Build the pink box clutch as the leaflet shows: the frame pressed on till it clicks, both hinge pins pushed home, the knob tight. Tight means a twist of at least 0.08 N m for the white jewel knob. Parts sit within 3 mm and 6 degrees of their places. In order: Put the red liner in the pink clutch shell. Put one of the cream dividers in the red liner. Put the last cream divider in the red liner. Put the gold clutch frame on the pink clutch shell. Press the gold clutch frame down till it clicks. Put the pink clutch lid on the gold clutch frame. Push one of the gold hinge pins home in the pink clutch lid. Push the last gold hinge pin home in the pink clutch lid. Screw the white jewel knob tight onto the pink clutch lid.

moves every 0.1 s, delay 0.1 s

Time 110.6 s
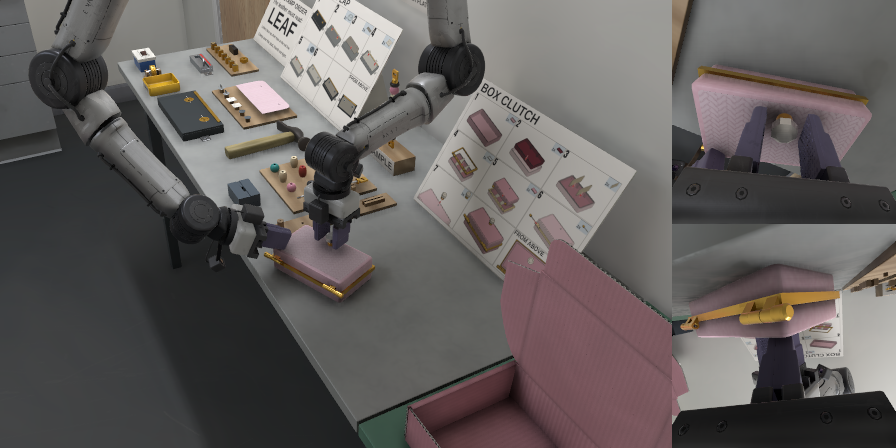C536 R476708516587542524473501596000e384632532 L497709517500600500584500445033e555645573

L500500501500448500500
L500500501500448499500
L500500501500448499500
L500500500500448500500e470500518
L500500500500449500500
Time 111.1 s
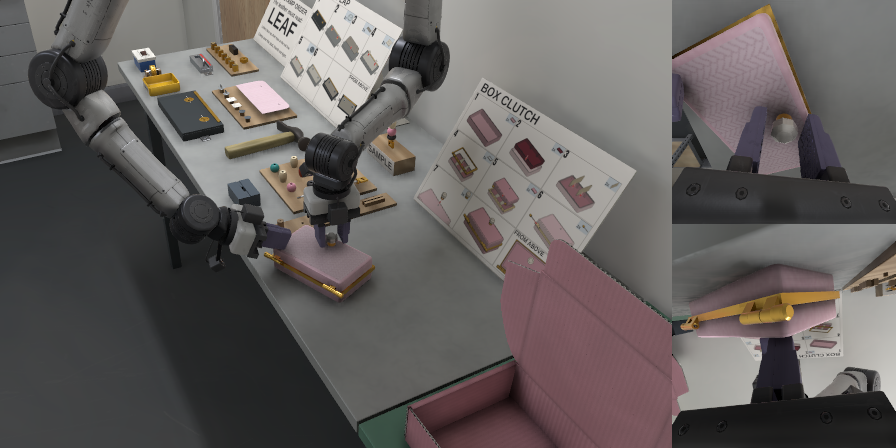C536 R476708516587542524473501596000e384632532 L497709517500600501592500539033e540647585

L500500500499449499500
L499500501500448499500
L499500501500452500500e467494511
L500500500500470500500
hold
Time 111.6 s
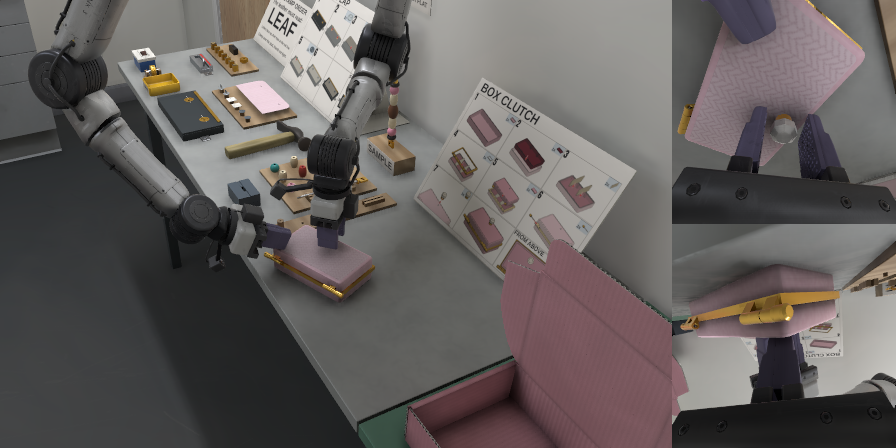C536 R476708516587542524473501596000e384632532 L497709517499600501522500598033e522645593

L500500500
L499500500499500500483
hold
L500500501
hold
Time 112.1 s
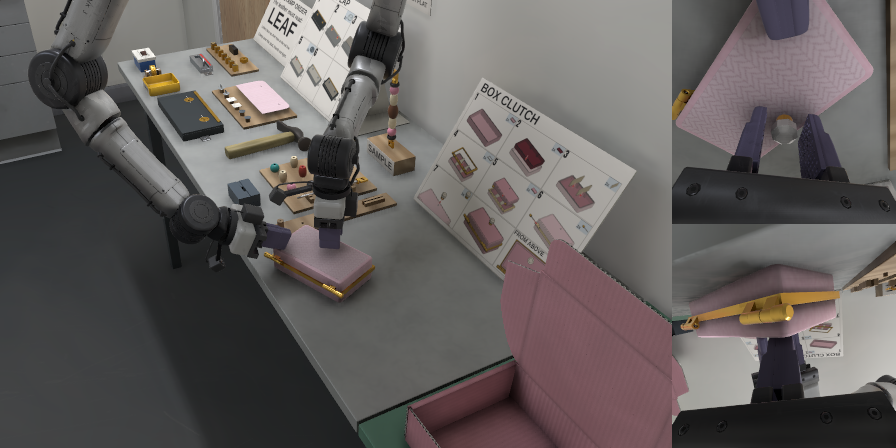C536 R476708516587542524473501596000e384632532 L497709517500600500512500599033e520645594

hold
hold
hold
hold
L500500500500504500500
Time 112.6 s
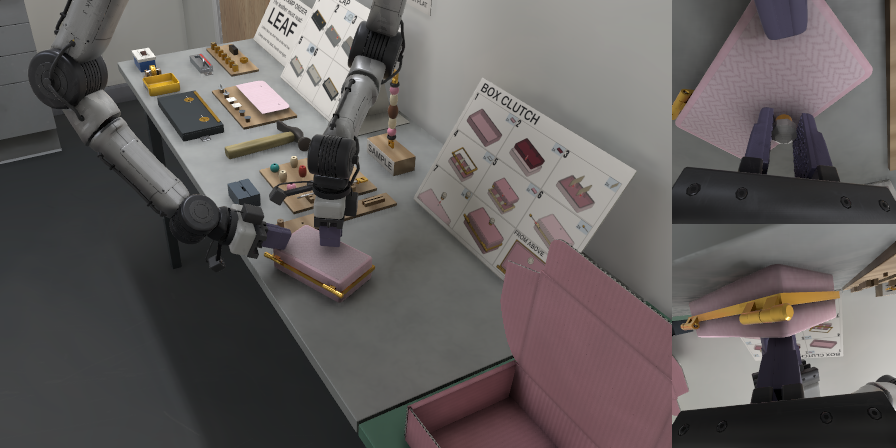C536 R476708516587542524473501596000e384632532 L497709517500600500512500599023e520645594

L500500500500522500493
L500500500500541500504
L500500500500550500500e537506486
L500500500500552500500
L500500500500552500500
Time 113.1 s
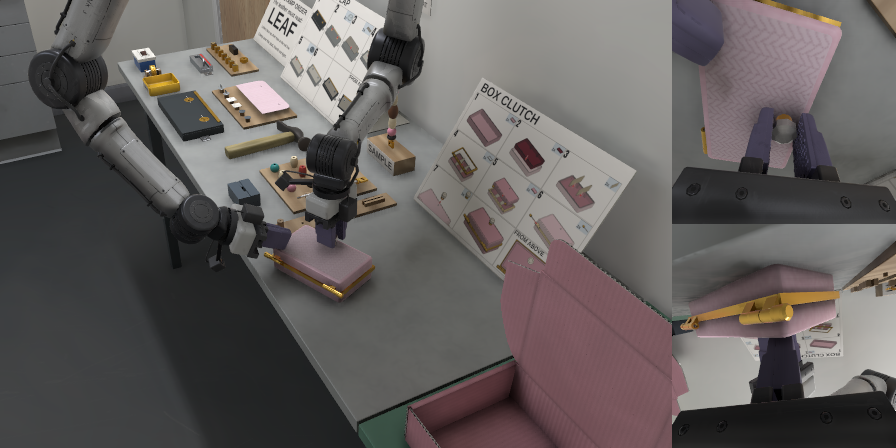C536 R476708516587542524473501596000e384632532 L497709517499600500566500575022e530646591

L500500500500552500500
L500500500500552500500e533499477
L500500500500553500500
L500500500499552500500
L500500500499552500500
